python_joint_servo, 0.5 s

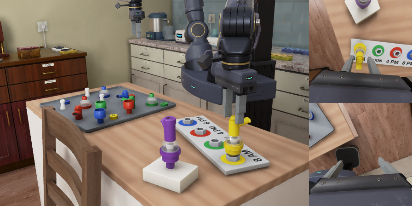R joints 11 -1 9 109 -21 73 4, 351 -293 237, 0 0 -100, 0 -100 0, 110. L joints 57 37 -5 48 -7 77 -55, 326 719 134, 0 0 -100, 9 -100 0, 43. Torso joints 535. Base. Camera 707 1430 421, -24 -92 -30, -97 26 -3
right.servo_j([0.197, -0.021, 0.158, 1.902, -0.364, 1.266, 0.074])
right.gripper.move(0.110)
left.servo_j([0.993, 0.652, -0.087, 0.844, -0.121, 1.345, -0.958])
left.gripper.move(0.043)
torso.move(0.535)
base.move(0.000, 0.000, 0.000)

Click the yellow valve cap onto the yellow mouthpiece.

left.servo_j([0.832, 0.488, -0.047, 1.049, -0.206, 1.339, -0.763])
